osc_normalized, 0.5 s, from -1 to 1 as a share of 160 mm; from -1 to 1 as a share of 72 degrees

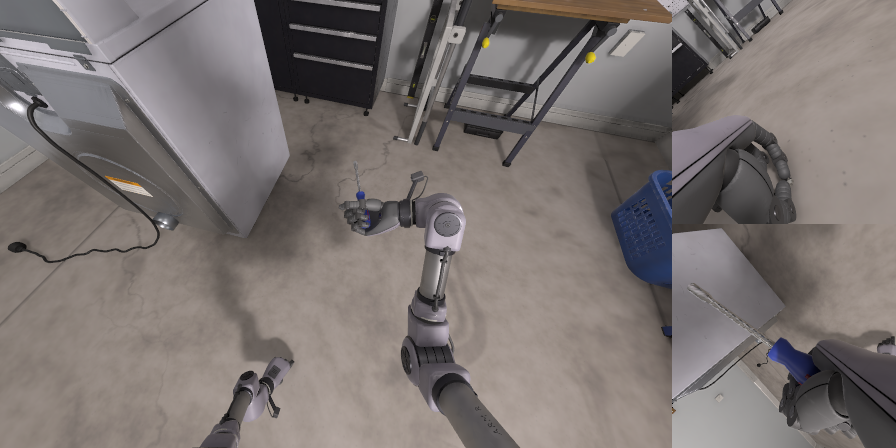R 529 -8 695, 5 94 33, 16 32 -94, 0, tips 19 63 106, 21 39 65, 5 38 65, -11 33 58, -27 36 53. L 167 211 1, 0 0 -100, -87 50 0, 0, tips 15 -38 108, 21 -53 109, 5 -44 65, -12 -41 58, -27 -38 53. Base. Head 0 60. Camera 227 0 1127, 50 0 -87, 0 -100 0

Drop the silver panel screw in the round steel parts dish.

[0.000, 0.000, 0.000, 0.000, 0.000, 0.000, 0.99, 0.000, 0.000, 0.000, 0.000, 0.000, 0.000, 0.000, 0.000, 0.000, 0.000, 0.000, 0.000, 0.000, 0.000, 0.000, 0.002, -0.002, 0.070, 0.000, 0.000, 0.000, 1.00, 0.002, -0.009, -0.001, -0.001, 0.016, -0.003, 0.000, -0.007, -0.005, 0.000, 0.000, 0.000, -0.001, -0.006, -0.006, 0.000, 0.000, 0.000, 0.000, 0.000]
